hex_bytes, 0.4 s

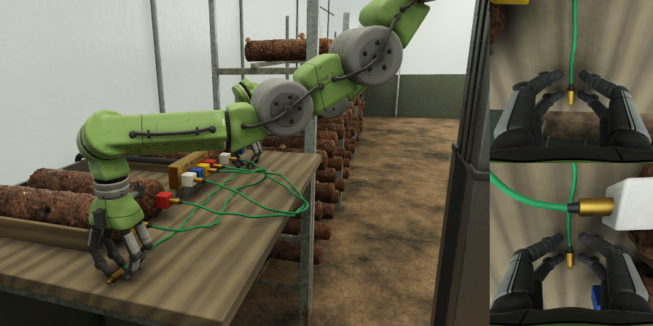R -8 386 1320, -2 100 -3, -94 -1 33, 22, tips 19 -19 146, 18 19 147, -18 18 146, -18 -20 146. L -241 385 647, 0 100 3, 94 1 -33, 22, tips 18 19 147, 18 -20 146, -18 -20 146, -18 18 146. Base. Camera 400, -1 28 96, 100 3 0

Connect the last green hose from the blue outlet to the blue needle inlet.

800800800800800800E7B8008487F88007BA8028007C380580082F8078017FA804800800800E4E8007B58088008378008008357FE8007C87F5800800800
